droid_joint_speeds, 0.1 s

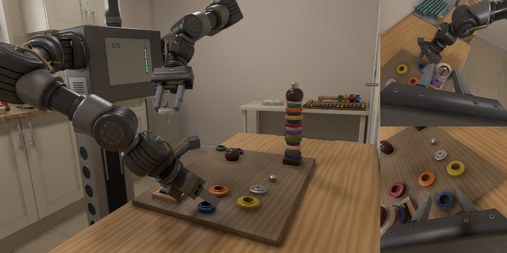R joints 81 43 -113 82 -20 20 -115, 613 -208 57, 21 68 -70, 95 -30 0, 60. L joints 109 -2 -106 104 -35 -16 -49, 485 -186 273, 31 -65 -70, -91 -43 0, 44. Torso joints 730. Camera 989 -715 379, -61 76 -22, 78 62 -5

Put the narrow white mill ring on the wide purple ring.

[-0.03, -0.01, 0.00, -0.02, 0.02, 0.00, -0.01, 0.46, -0.49, -0.05, -0.33, -0.09, 0.33, -0.36, -0.39, 0.69, 0.016]
